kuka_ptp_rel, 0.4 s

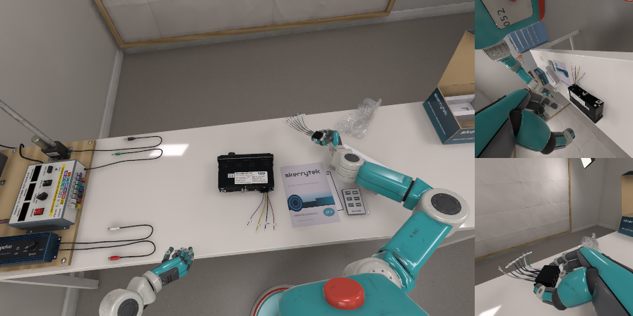R joints 97 109 -106 111 -164 44 -26, 315 -463 133, 86 -2 -51, -3 -100 -2, 16, tips 11 13 82, 10 48 83, 4 29 46, -6 27 41, -14 27 37. L joints 91 47 -74 94 -49 60 56, 382 36 197, 58 -60 -55, 76 64 11, 20, tips 10 -10 82, 10 -52 83, 4 -29 49, -7 -26 44, -14 -26 40. Torso joints 361. Camera 181 4 808, 36 -33 -87, -77 -64 -7

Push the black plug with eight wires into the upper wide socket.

R: PTP_REL {A1 31.16, A2 4.79, A3 -21.45, A4 -5.16, A5 0.41, A6 -4.80, A7 -13.51}
R: GRIP(1.2)
R: SET_index({index_x -0.2, index_y 1.3, index_z 0.6})
R: SET_little({little_x 0.9, little_y -1.0, little_z 0.9})
L: PTP_REL {A1 -0.36, A2 -0.03, A3 0.10, A4 -0.08, A5 -0.13, A6 -0.02, A7 -0.18}
L: GRIP(21.0)
SET_torso({t1 1.4})
